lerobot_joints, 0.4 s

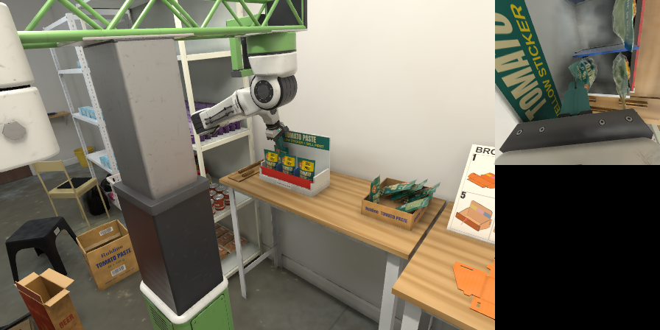R joints -98 69 94 101 -68 -69 -91, 728 290 158, 36 -2 -93, -93 5 -36, 2. Torso joints 564. Base. Camera -354 -544 631, 65 66 -38, 68 -73 -9
{"j1.pos": -97.5, "j2.pos": 69.0, "j3.pos": 93.9, "j4.pos": 101.2, "j5.pos": -68.0, "j6.pos": -69.4, "j7.pos": -91.4, "grip.pos": 2, "t1.pos": 563.9, "forward.pos": 0.0, "left.pos": 0.0, "turn_left.pos": 0.0}

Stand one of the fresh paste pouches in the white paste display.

{"j1.pos": -97.7, "j2.pos": 69.0, "j3.pos": 93.8, "j4.pos": 100.7, "j5.pos": -68.3, "j6.pos": -69.3, "j7.pos": -90.7, "grip.pos": 5, "t1.pos": 563.9, "forward.pos": 0.1, "left.pos": -0.1, "turn_left.pos": 0.0}
